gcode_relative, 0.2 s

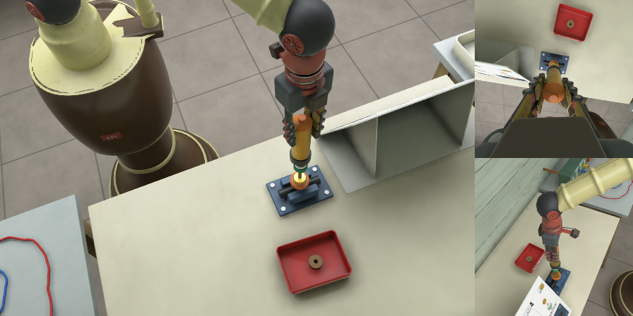R 490 504 285, 1 0 -100, 40 -92 0, 38. Camera 932 381 995, -50 -2 -87, 16 98 -11

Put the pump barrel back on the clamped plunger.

G91 G1 X0.5 Y0.2 Z-8.4 A0.0 B0.0 C0.0 S30.4
